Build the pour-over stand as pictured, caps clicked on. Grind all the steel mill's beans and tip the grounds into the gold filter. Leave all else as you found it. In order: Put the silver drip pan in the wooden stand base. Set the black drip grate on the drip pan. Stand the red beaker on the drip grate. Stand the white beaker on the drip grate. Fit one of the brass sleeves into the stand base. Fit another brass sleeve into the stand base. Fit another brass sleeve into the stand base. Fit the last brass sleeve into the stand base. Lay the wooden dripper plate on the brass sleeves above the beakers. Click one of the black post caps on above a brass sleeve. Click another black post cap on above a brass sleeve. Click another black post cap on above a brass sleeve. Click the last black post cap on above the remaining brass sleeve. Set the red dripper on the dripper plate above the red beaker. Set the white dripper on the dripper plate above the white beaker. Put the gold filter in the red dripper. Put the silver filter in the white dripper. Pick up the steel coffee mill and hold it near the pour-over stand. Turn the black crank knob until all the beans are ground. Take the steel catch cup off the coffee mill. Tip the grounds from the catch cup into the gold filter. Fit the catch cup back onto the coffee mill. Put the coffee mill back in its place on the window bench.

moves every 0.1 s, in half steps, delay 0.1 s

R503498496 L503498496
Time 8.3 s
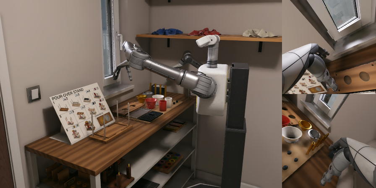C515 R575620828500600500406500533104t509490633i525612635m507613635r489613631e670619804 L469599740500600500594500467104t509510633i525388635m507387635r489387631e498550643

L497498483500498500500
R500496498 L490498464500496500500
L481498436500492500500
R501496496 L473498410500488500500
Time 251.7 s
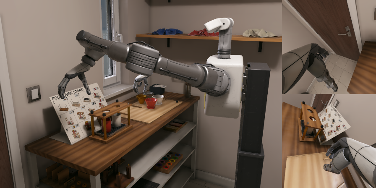C515 R505619721500600500404500473028t515529634i526573636m507573635r489543571e618585743 L425573549500600500591500542104t509510633i525388635m507387635r489387631e502526490

R580528577500498498500
R580526577500496498500
R580526577
R578528577500498500500
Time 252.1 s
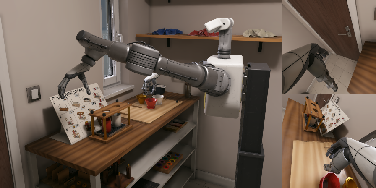C515 R522625737500600500404500471028t515529634i526573636m507573635r489543571e635578743 L425573549500600500591500542104t509510633i525388635m507387635r489387631e501526490

R578528575500498500500
R580528575500496498500
R580528575
R580528575500498498500
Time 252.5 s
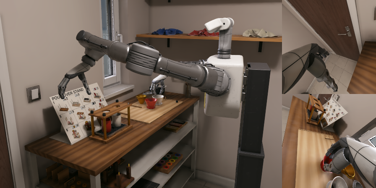C515 R538632754500600500405500469028t515529634i526573636m507573635r489543571e647573742 L425573549500600500591500542104t509510633i525388635m507387635r489387631e501526490

R578528575500498498500e530496491
R578528575e524504492
R578528575502496498500e520512491
R578528575e511518494
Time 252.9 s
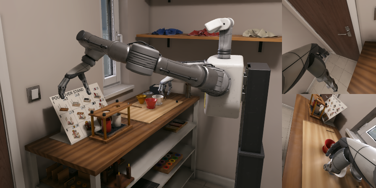C515 R554638770500600500405500468028t515529634i526573636m507573635r489543571e653573740 L425573549500600500591500542104t509510633i525388635m507387635r489387631e501526490

R577528572e503524496
R577528572500498498500e496526497
R568524563e490524500
R556520551e487520502
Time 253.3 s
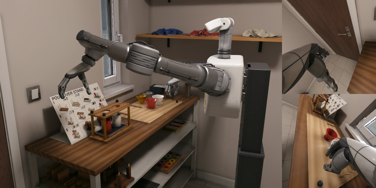C515 R568644785500600500406500466028t515529634i526573636m507573635r489543571e655577739 L425573549500600500591500542104t509510633i525388635m507387635r489387631e501526490

R538512535e487514502
R524506523e485510505
R516502513e492506501
Re494504501
